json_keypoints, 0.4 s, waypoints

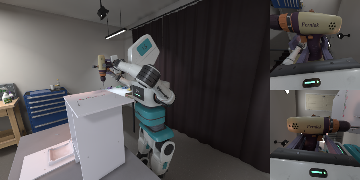R 324 -136 695, -7 100 0, -10 0 -99, 89. L 289 -181 717, -7 -100 5, 18 3 98, 47. Base. Camera 537 785 703, -41 -88 -22, -90 43 -3
{"right": {"points": [332.9, -255.3, 695.0, 329.8, -135.4, 749.8, 318.7, -135.9, 640.9]}, "left": {"points": [297.9, -61.1, 711.1, 295.0, -179.5, 749.6, 283.2, -181.7, 684.0]}, "base": [0.0, 0.0, 0.000]}

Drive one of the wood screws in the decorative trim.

{"right": {"points": [334.9, -254.9, 693.7, 332.3, -135.0, 748.6, 320.2, -135.4, 639.8]}, "left": {"points": [300.7, -60.8, 708.9, 297.4, -179.4, 742.6, 286.4, -181.3, 686.9]}}
